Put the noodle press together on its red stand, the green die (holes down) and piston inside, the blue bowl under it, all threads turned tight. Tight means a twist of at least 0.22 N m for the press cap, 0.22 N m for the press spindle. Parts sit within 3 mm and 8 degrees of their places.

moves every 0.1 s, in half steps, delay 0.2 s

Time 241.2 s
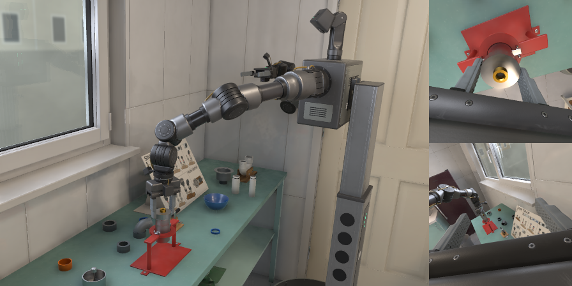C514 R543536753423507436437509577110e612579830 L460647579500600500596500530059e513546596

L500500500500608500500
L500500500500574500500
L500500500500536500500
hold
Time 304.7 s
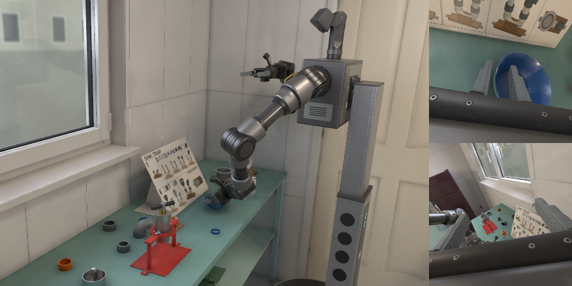C514 R543536753423507436437509577110e612579830 L497679689446556563562476575027e524588612

L500500500
L500500500500500500472
hold
hold
hold
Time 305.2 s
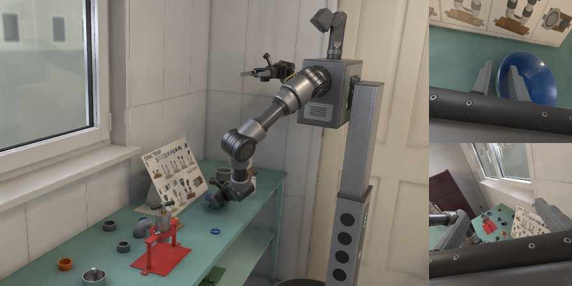C514 R543536753423507436437509577110e613579830 L497680689446556563562476575016e524589612

hold
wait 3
L500482500
L501466494500498500500e488476486
L496450467500488500500
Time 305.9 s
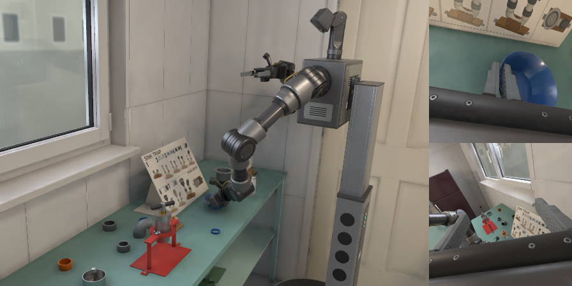C514 R543536753423507436437509577110e613579830 L497679689446556563562476575006e524588612

L492448433500478500500
L490452402502470500500
L491462382502466500500
L494474374500462500500e527478443
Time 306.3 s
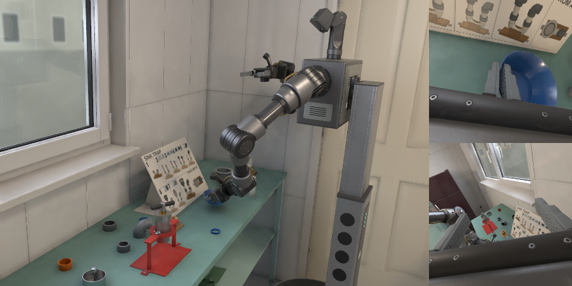C514 R543536753423507436437509577110e613579830 L496669678438556555552476582006e524582603

L492480374500462502500e526482451
L494486374500462502500e526484455
L498490373500462500500e528486457
L498492373500462500500e527484461
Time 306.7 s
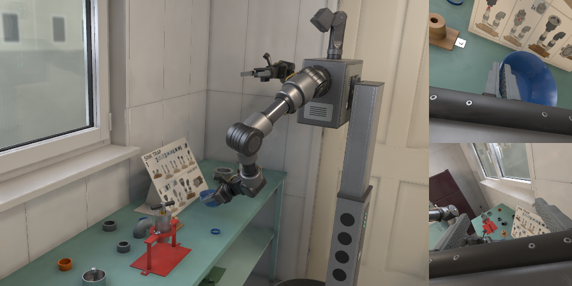C514 R543536753423507436437509577110e613580830 L495665653426556538530477593006e530577592

L500494371500462500500e531484460
L500496371500464500500e536486458
L502498369500462500500e529484463
L502500373500464502500
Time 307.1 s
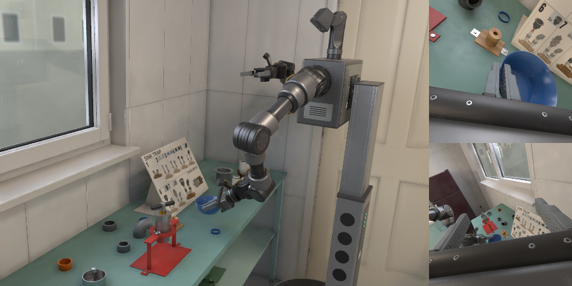C514 R543536753423507436437509577110e613580829 L495664627419556518505477597006e536574583

L504502373500464500500
L504504373500462500500
L504506370500462500500
L506508372500462500500
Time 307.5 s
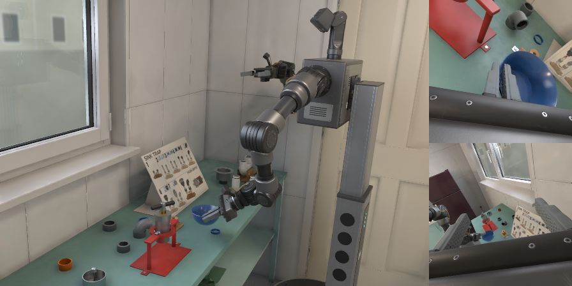C514 R543536753423507436437509577110e613579830 L495664605417556500484477596006e540570578

L508508372500464500500
L509510378500464500500
L508510388500466500500
L509510412500472498500
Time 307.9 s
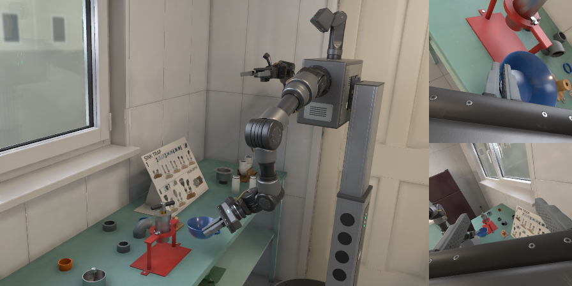C514 R543536753423507436437509577110e613579830 L496666579419555479460476589006e542567574

L506506436500480498500
L504502466
L501500490500496500500
hold
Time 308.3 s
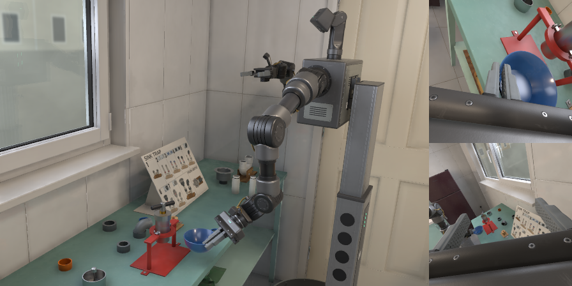C514 R543536753423507436437509577110e613579830 L498668562425556465445477580006e543565573

hold
hold
L483518504e490514513
L461536505
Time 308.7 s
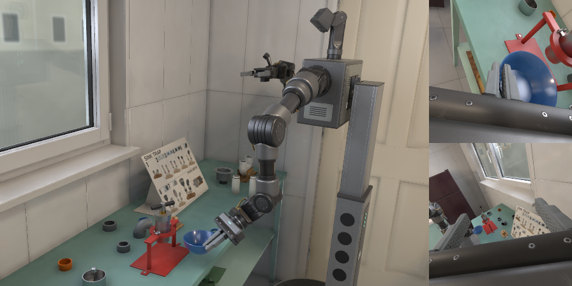C514 R543536753423507436437509577110e613579830 L498668562425556465445477580006e543565573

L436544510502500502500
L424538509
L414524509
L416510510
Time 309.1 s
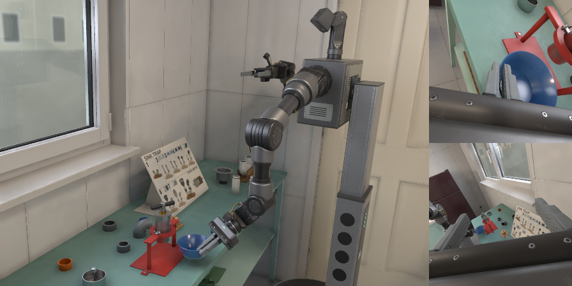C514 R543536753423507436437509577110e613579830 L489674563424555465445476580006e541571578

L424502509
L438500508
L451500506
L461502507
